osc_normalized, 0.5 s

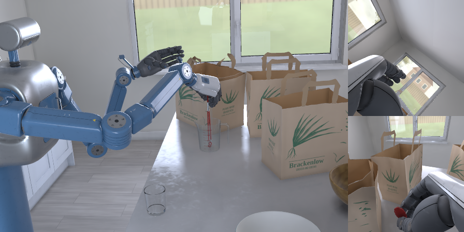R 845 338 255, -6 62 -78, 98 17 6, 1, tips 22 54 175, 31 76 177, 6 76 177, -17 72 173, -39 75 155. L 667 424 443, 91 -39 13, -34 -89 -31, 136, tips 21 15 175, 30 -148 177, 6 -149 178, -18 -150 173, -40 -147 146. Camera 989 -1643 844, -15 93 -32, 99 14 -6

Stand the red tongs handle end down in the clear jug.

[-0.001, 0.001, -0.008, 0.000, 0.000, 0.000, 1.00, 0.000, 0.000, 0.000, 0.000, 0.000, 0.000, 0.000, 0.000, 0.000, 0.000, 0.000, 0.000, 0.000, 0.000, 0.000, 0.000, 0.000, 0.000, 0.000, 0.000, 0.000, -1.00, 0.000, 0.000, 0.000, 0.000, 0.000, 0.000, 0.000, 0.000, 0.000, 0.000, 0.000, 0.000, 0.000, 0.000, 0.000]
